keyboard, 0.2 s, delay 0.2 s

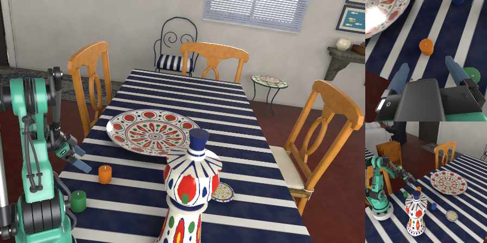R -226 511 704, 60 73 32, 47 0 -88, 76. Camera 598, 6 44 90, 99 -13 0

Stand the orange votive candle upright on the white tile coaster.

> d7 f4 w3
